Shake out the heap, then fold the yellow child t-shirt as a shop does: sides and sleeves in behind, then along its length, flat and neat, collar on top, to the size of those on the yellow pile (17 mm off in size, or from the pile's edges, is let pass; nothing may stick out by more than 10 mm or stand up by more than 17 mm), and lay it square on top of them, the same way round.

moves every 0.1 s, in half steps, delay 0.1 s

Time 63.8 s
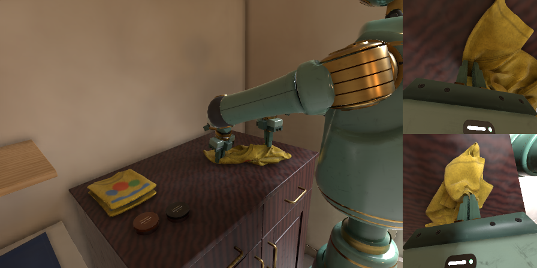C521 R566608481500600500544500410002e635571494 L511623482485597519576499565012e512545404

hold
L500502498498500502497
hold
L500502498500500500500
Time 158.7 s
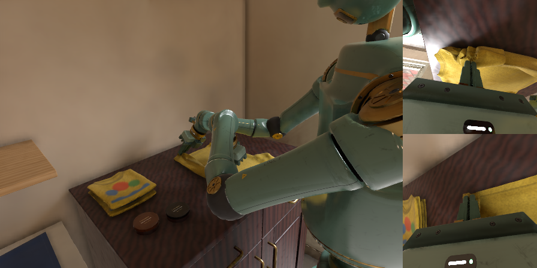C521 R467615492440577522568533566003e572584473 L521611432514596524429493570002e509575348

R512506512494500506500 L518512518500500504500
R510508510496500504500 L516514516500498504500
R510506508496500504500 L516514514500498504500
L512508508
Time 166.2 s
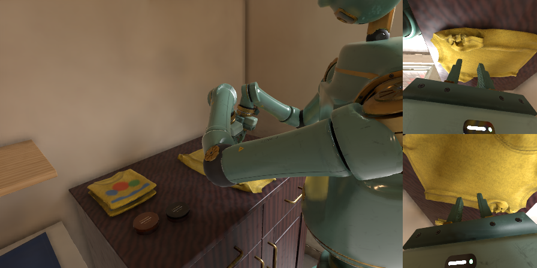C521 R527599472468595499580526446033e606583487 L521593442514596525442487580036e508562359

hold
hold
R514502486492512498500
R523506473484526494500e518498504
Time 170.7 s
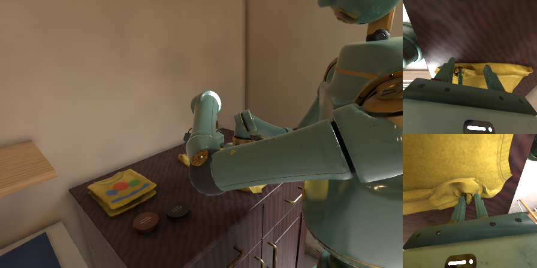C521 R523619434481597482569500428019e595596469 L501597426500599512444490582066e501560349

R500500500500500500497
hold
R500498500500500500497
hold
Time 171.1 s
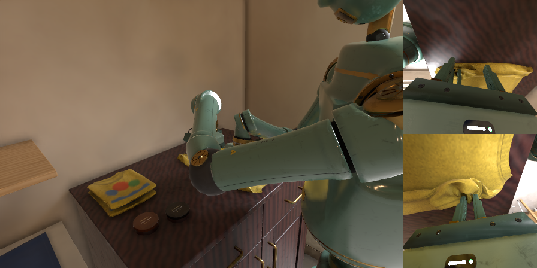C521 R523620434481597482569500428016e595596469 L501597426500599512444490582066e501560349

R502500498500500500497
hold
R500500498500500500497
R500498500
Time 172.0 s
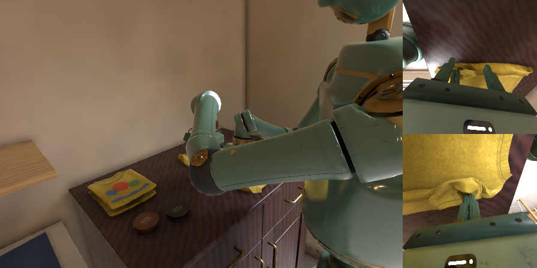C521 R523619434481597482569500428002e595596469 L501597426500599512444490582066e501560349

R508478508496500504500
R510472512496500506500
R510474512496500506500
R510480516494498506500e522498509
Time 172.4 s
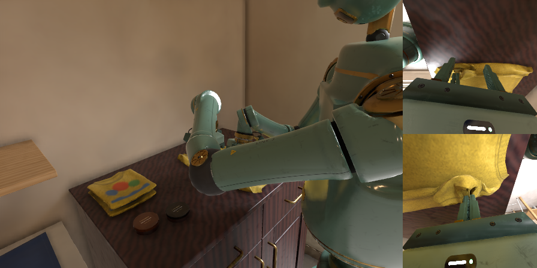C521 R525615435478595480569500428002e597595472 L501597426500599512444490582066e501560349

R514486520492498506500e532502505
R517490522492500508500
R517490524492502508500
R517490524492500508500
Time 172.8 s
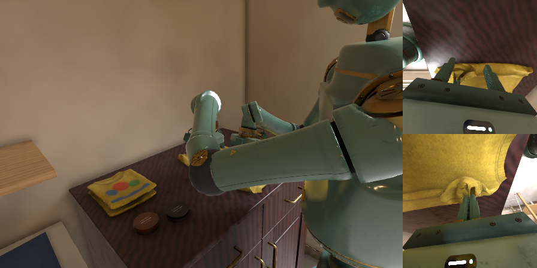C521 R528612440473593475569500428002e603594474 L501598426500599512444490582066e501561349

R517490522492500506500
R510494514496500504500
hold
hold
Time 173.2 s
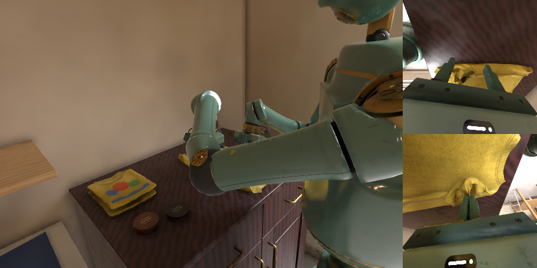C521 R530611443469591471569500428002e610594475 L501597426500599512444490582066e501560349

hold
R502500502498500502500 L530524509502490490469
R506502504496500504500 L562548521503482478500e530544509
R506502506494500506500 L577560526503478474500
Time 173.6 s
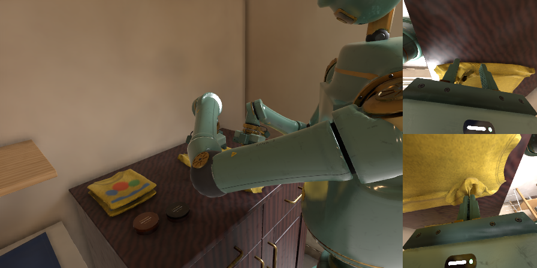C521 R530611444469590470569500428002e610594475 L505601428505599513440492580035e502562349

R506502506496500506500 L573556524505480476500
R504502504496500504500 L548550517504486484500
R504504502 L524544509
R502504504498500502500 L510540506
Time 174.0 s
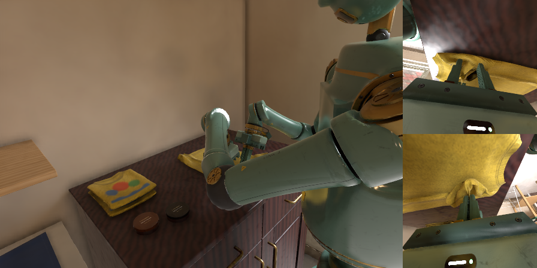C521 R531611445466588467569500428002e615595472 L517612432517597517430500572035e509571351

R504506504498500502500 L510538504
R504506502498500502500 L510538504
R502504502498500502500 L510536504
R502502502 L506522504
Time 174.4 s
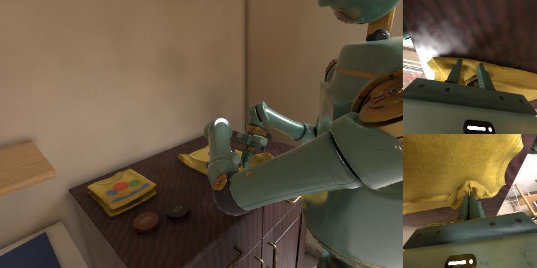C521 R532613445464587466569500428002e617596471 L519621433517597517430500572035e513575352

Re502506492 L502508502
hold
L500500498
hold
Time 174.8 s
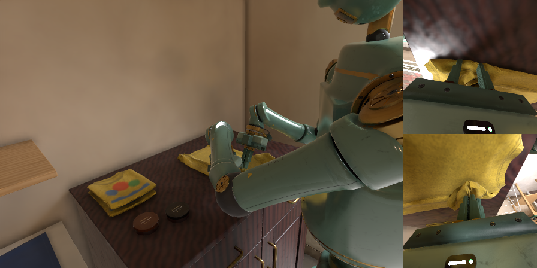C521 R532613446464587465569500428002e617597470 L519623434517597517430500572035e514577352

hold
R508502508498500502500
R514506518496500504500
R519506524496500504500
R517506522
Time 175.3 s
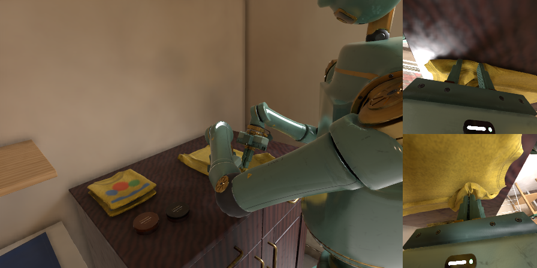C521 R533614447463586464569500428002e620596469 L519623434517597517430500572035e514577352

R510504514500500502500
R504502504
hold
hold
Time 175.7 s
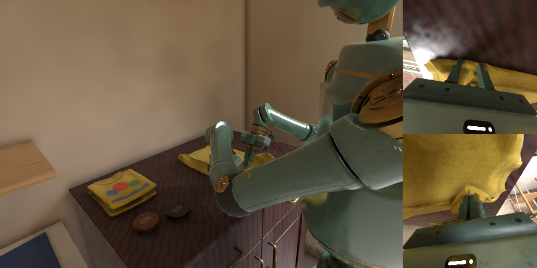C521 R536615451462585463569500428002e624596468 L519623434517597517430500572035e514577352

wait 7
R504500502498500500500 L500502500
R506502506496500502500 L500504500
R510504510496500504500
R512508510494500506500 L502502498
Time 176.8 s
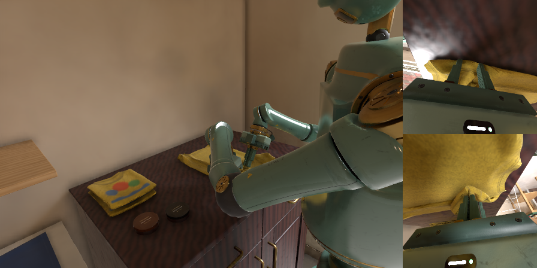C521 R536615451461584463569500428002e625596468 L519623434517597517430500572035e514577352

R512508512494500506500
R514508512494500506500
R514508514496500506500e520504480
R512508512496500504500e516506480
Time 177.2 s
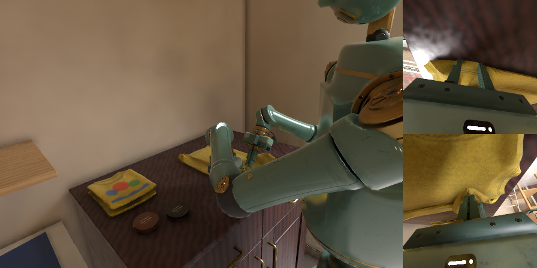C521 R538616453458581460569500428002e630596465 L519623434517597517430500572035e514577352

R508504508
hold
R502500500500500500500
hold
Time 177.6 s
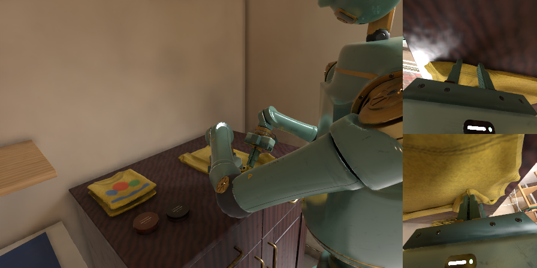C521 R540617456456579458569500428002e632597463 L519623434517597517430500572035e514577352

hold
hold
R500506500
R502514500
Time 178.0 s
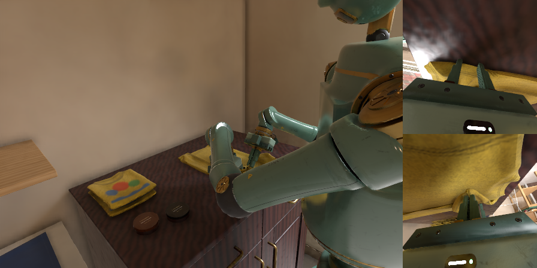C521 R541618455456579457569500428002e632597462 L519623434517597517430500572035e514577352

R502518500
R502516502
R502510502
hold
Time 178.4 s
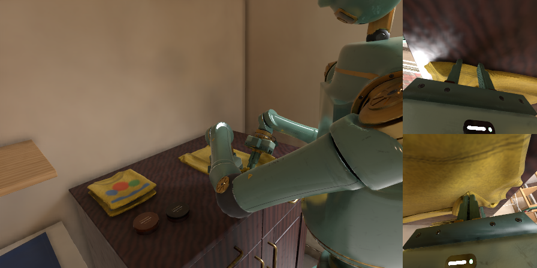C521 R541621456456579457569500428002e632598460 L519623434517597517430500572035e514577352

hold
hold
R500500500500500500536
hold
hold
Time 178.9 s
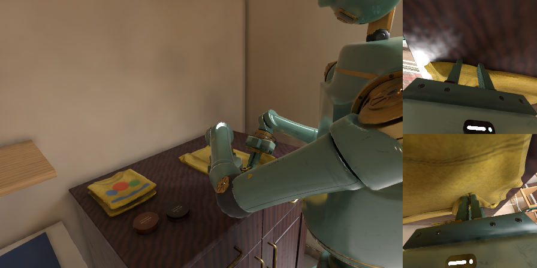C521 R541621456456579457569500428022e632598460 L519623434517597517430500572035e514577352

hold
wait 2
R502498502
R506498506
R508498506
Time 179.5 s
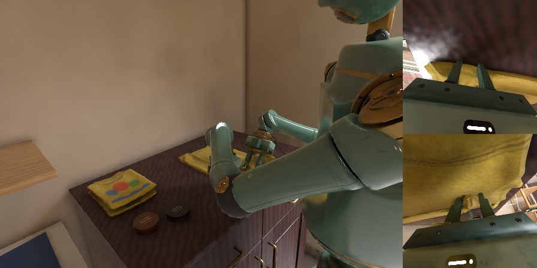C521 R541621456456579457569500428038e632598460 L519623434517597517430500572035e514577352

hold
hold
hold
R506488504 L498486498500500500520
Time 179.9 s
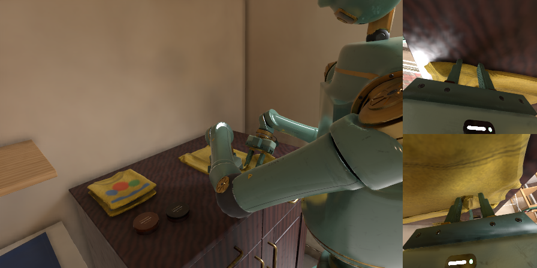C521 R542621457456579457569500428038e633597460 L519623434517597517430500572035e514577352

R510478510 L496472498
R512474514 L496464498
R512472514e506486520 L496464498500502500500
R510466516508506492500e501478538 L492458498502506502500
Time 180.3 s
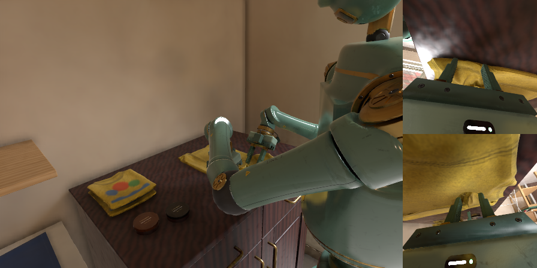C521 R544617459456579457569500428038e635595463 L518618433517597517430500572055e512575352

R506458518514514482500e491466562 L486448500504512504500
R504456518515516478500 L482444502506514506500
R502454520515516478500 L482444502506514506500
R504454520517514478500 L482444502506514506500
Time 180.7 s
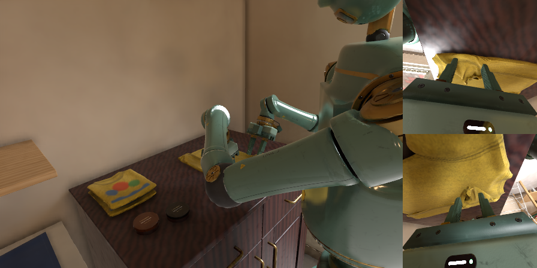C521 R545608463463587469562499422038e634589475 L515607433515597519436495577055e509570352

R506456520515514478500 L484446500504514506500
R504472512510510486500 L490466500
L496488500502504502500
hold
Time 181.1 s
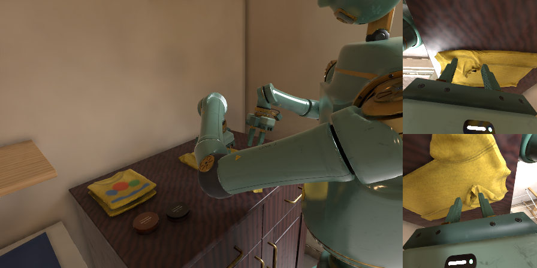C521 R546601466472594480555499417038e628575491 L513599434514597520443491581055e505565352

L502500500500500500500
R500500498500498500505 L502500500500498498467
R490502488498486502500e486514494 L506506498500496498500
R480504480494474504500e472522491 L510512496498496498500
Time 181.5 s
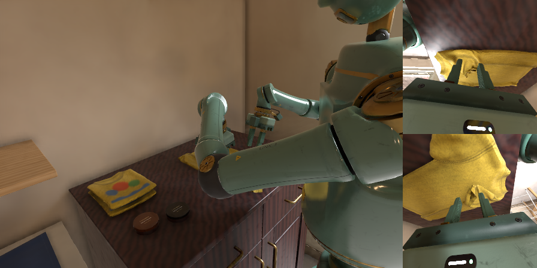C521 R546601466472594480556499417040e628575491 L513599434514597521443491582035e505565352

R475506475492466504500e466522493 L512514498498494496500
R475506475492466504500e466518495 L514514498498494496500
R475506475492466506500e464518493 L514516498498494496500
R475506475494466506500e464518491 L514514498498494496500
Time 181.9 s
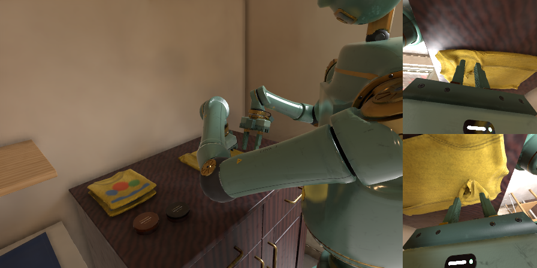C521 R540603461475592468574497433043e622579489 L515602433515597520439493579022e506567352

R477506475494466506500e462516491 L514514498498494496500e510516500
R477504475492466504500e460514491 L514514498500494496500
R477506477492466504500 L514516498500494496500
R475506477492466506500 L512514498498494496500
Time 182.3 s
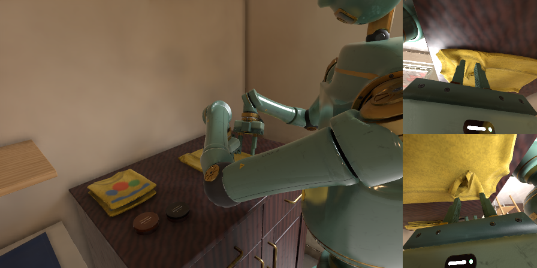C521 R536604455481589458589497454043e614582488 L518605433517596520435496576022e508570352

R477506477494466506500 L512514496498494496500
R477504477494466504500 L514514496498494496500
R477506477494466504500 L514514498498494498500
R477508479492468504500e460514483 L514516498498494498500
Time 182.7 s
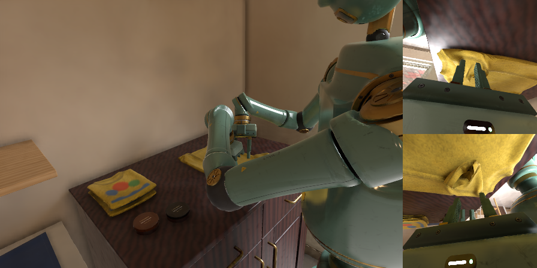C521 R531606451490586451598498478043e605584486 L521609432519596519432499573022e509572351

R486522484494480504500 L512526500
R494536490 L510536502
R498544496 L510540502
R498544498 L510540502
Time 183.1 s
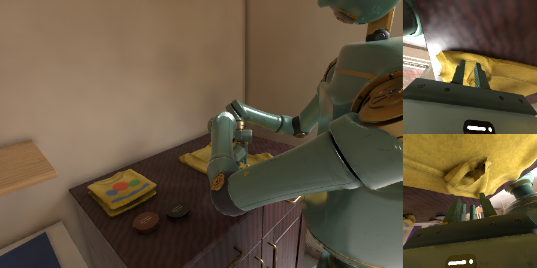C521 R528611448495584447600500490043e599588482 L523615433519596519430500572022e511575351

R498544498502502500500 L510542502
R498542496 L508538504
R498526496 L506522502
hold
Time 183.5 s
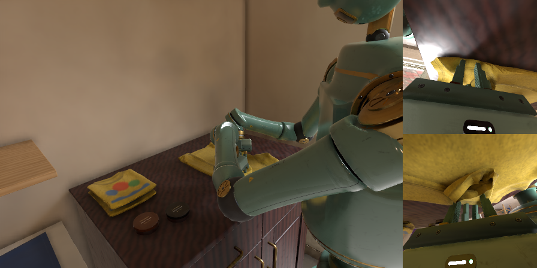C521 R527620447495585447599500490043e600592476 L525623433519596519430500572022e515579351

L502500500
hold
R502500500
hold
R502500506e500504496
R502500516
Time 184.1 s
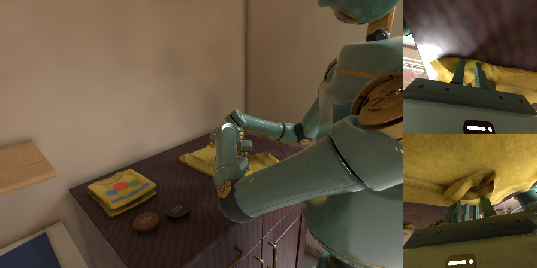C521 R527621447494585447599500489043e601593476 L525623433519596519430500572022e515579351

R503500524
R503502528
R503502526
R503502526
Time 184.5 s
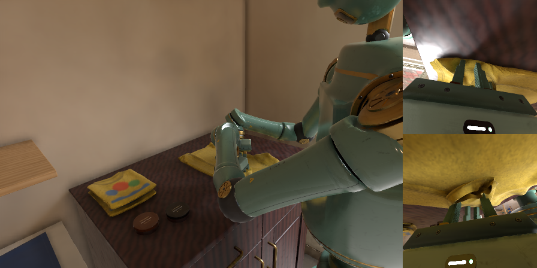C521 R528621451494585447599500489043e601592476 L525623434519596519430500572022e515579351

R505500528
R505500528
R503500528
R503500530
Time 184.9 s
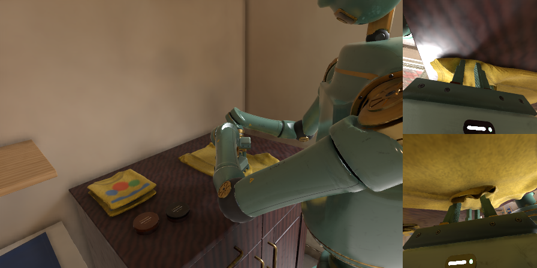C521 R528621457494585447599500489043e602591479 L525623433519596519430500572022e515579351

R505500530e500496504
R505500530
R503502528
R503500528
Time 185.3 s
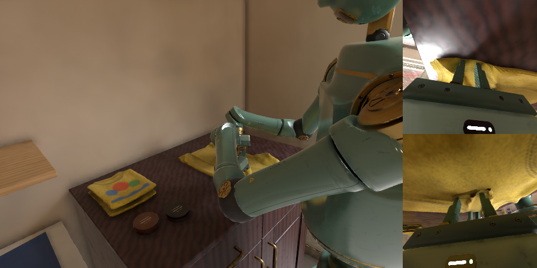C521 R529621463494585447599500489043e602590480 L525623433519596519430500572022e515579351

R503500522
hold
R502498502
hold
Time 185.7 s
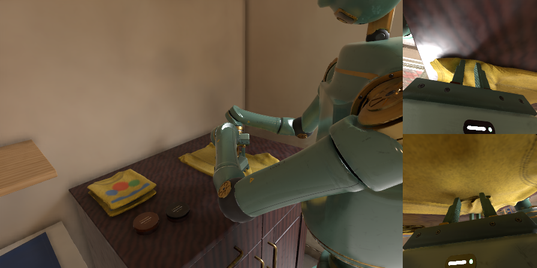C521 R529622468494585447599500489043e602588481 L525623434519596519430500572022e515579351

hold
hold
R500490506500500500489 L498486498500500498533
R502480512 L498474498
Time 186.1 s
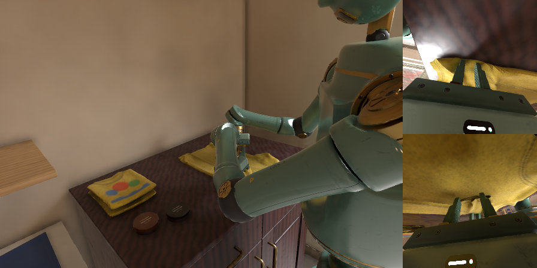C521 R529621468494585447599500489043e602588481 L525623433519596519430500572026e515579351

R502474516 L496466498
R504472514500502500500 L496466498
R512472508504514500500 L490466500502504502500
R520474502510526500500e540496505 L484466504502508504500
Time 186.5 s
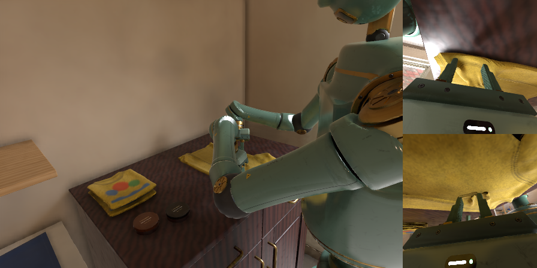C521 R530616471493585448599500488032e603585485 L524616433520596519431500572055e513576351

R526474499512534500500e548498503 L480464506502508506500
R526472501512536500500e550494505 L482466506502508506500
R526474501512534498500e548490507 L480466506502508506500
R526474501514534498500e544486507 L480466506502508506500
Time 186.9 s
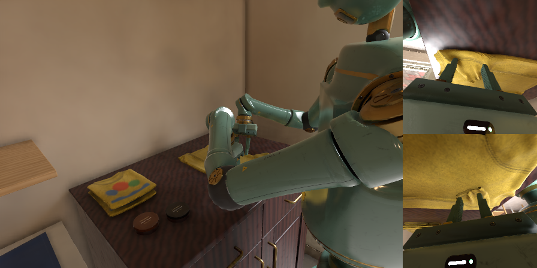C521 R535611471482589459593502464032e612584486 L520609434517596520435496576055e510572352

R526474501512534498500e542484507 L480466506502508506500
R528472501512534500500e542482507 L480466506502510506500
R528474501512534500500e538480507 L480466504502510504500
R526476501512532498500e532478509 L482468504502508504500
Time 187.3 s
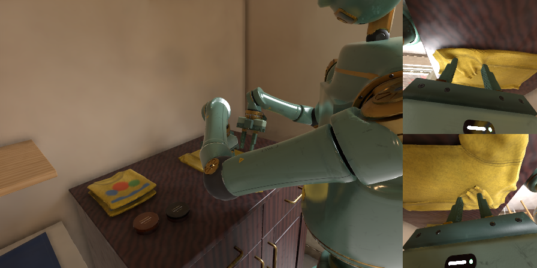C521 R541605472474593473581506442032e622581488 L516602436515597520441493580055e508567354

R516484500508520498500 L488480502
R506494500502508500500
R500498500
hold
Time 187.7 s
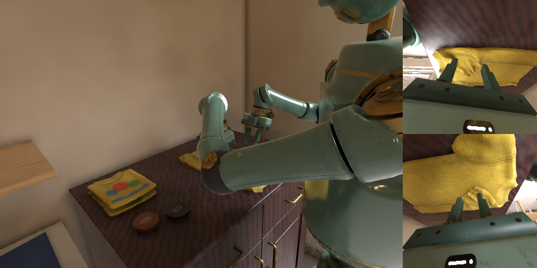C521 R543602472471594480574508433032e626578489 L514599436514597520443491582055e507564355

R502500500500502498492 L500500502502502502472
R506500504500512496500 L492500514506512508500
R508500506500522496500 L487500530510522516500
R510500508500528496500 L483500538512526520500
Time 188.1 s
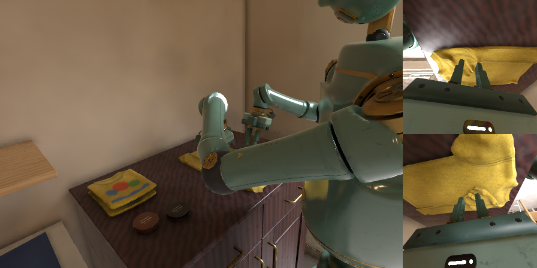C521 R544602473472594482570507428024e627577489 L512599438512597522448487584027e507565356

R512498508500530494500 L483498538514528520500
R512498508498532494500e508488506 L481498538516528520500
R510500506498530494500e508492504 L481500538516528520500
R510500508500530494500e508490506 L481500538514528520500
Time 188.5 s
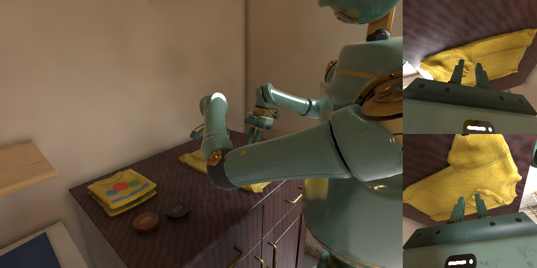C521 R546603474472595487552504415024e629574491 L509599447504595530468472591027e510565359

R512498508500530494500e508484508 L481498540515528522500
R512500508498530494500e508484508 L481498540515526522500
R512500508500530494500e506484508 L483498538516526520500
R512498508500530494500e504484508 L483498538516528520500
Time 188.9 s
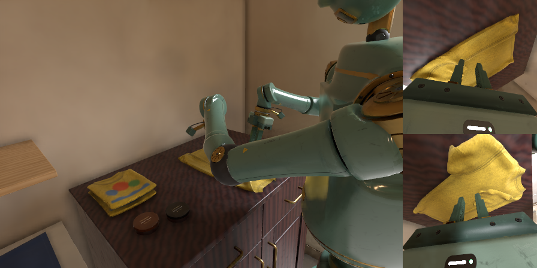C521 R548603476474596491535501406024e631572492 L505599454498593538489462592027e512564362

R512498508500530494500 L483498538514528520500
R512500508498530494500 L483498540515528522500
R512500506498528494500 L485496538514526520500
R508498504500518496500 L489498522510516512500
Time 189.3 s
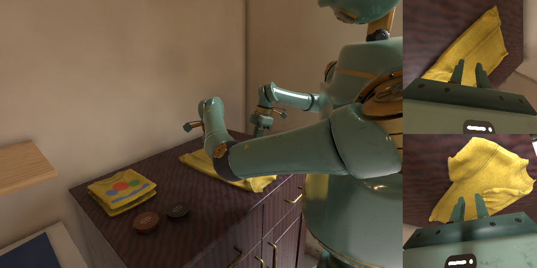C521 R551603478477597497511499401024e632568494 L501599463493587549516453587027e514563365

R502498500 L494498508
hold
hold
hold
L500500498
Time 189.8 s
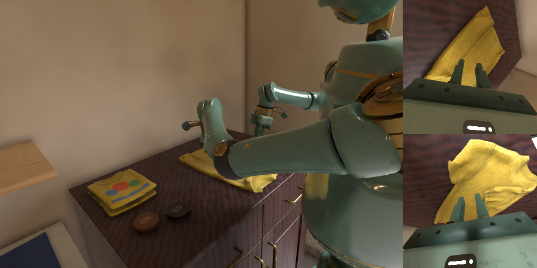C521 R551602478478598498506500400024e632566495 L500599465493585552522451584027e514563365

R498500498 L498500496 B500500499
R494500496500498500500 L496498494 B500500497
R494498496 L496498492 B500499496
R492498494500498500500 L494500490500498500500 B500499495
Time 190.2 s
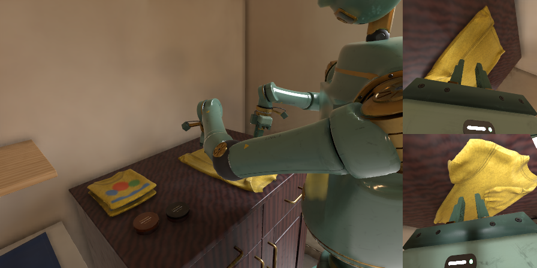C521 R551603478478598498506500400024e632566495 L500599465493585552522451584027e514563365

R490500494500498500500 L492500490500496500500 B500499494
R488500492500496500500 L490498488 B500499492
R488500490 L488498484500496500500 B500499491
R486498490500496500500 L486500482500496500500 B500499490
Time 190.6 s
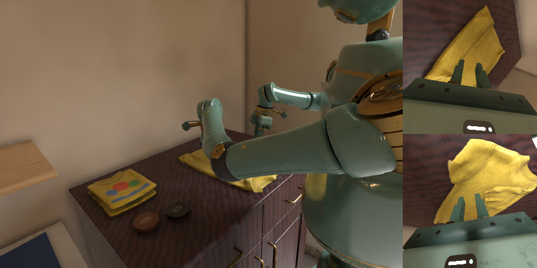C521 R551602478478598498506500400024e632566496 L500599465493585552522450584027e512564365

R484498490500496500500 L486500482500496500500 B500498489
R482500488500496500500 L484498480500496500500 B500498488
R480500488500494502500 L481500478500494500500 B500498488
R478498487500494502500 L481500476500494500500 B500498487
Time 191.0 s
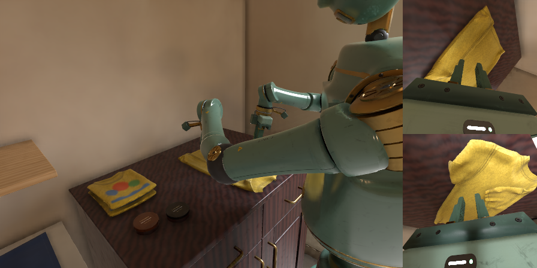C521 R551603478478598498506500400024e631567496 L500599465493585552522450584027e510565365

R478498485498494500500 L479500474500494500500 B500498485
R476500485500494500500 L479500474500494500500 B500498484
R474500485500494500500e464520497 L477500473500494500500 B500498483
R472500483500494500500 L475500471500494500500 B500498482
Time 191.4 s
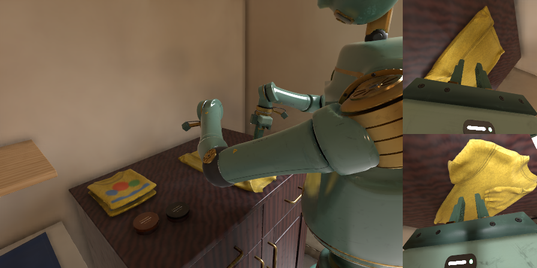C521 R551603478478598498506499400024e631570496 L500599465493585552522450584027e508567365

R470498481500492500500 L475498469500494500500 B500498482
R470498481500492500500 L473498469500492500500 B500497481
R470498481500492500500 L471498467500492500500 B500497480
R468500481500492502500 L471500467498492500500 B500497479
